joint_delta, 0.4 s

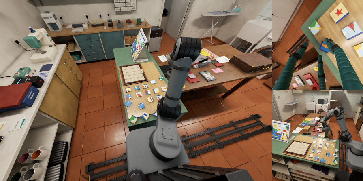R joints 21 1 21 117 -43 67 -31, 403 -249 82, -32 -24 -92, -15 97 -20, 70. Torso joints 750. Base. Head -10 52. Camera 13 155 697, 60 -11 -79, -18 -98 0

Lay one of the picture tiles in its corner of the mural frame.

R487498563483479473555500 B500500500 E500500
